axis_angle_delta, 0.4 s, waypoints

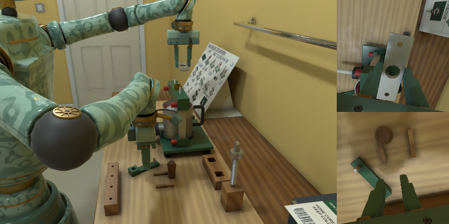R 443 -200 69, -1 0 -100, 0 -100 0, 25. L 614 133 263, 0 0 -100, 100 -8 0, 33. Base. Camera 412 -822 485, 14 91 -39, 99 -15 -1

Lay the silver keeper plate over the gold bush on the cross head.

right position: 0.0 -0.1 0.0; rotation: 0.54 -0.84 0.00 0.5
left position: -3.6 -11.2 1.1; rotation: 0.05 0.03 1.00 3.6; gripper: 0.0
base: 0.0 0.0 0.0
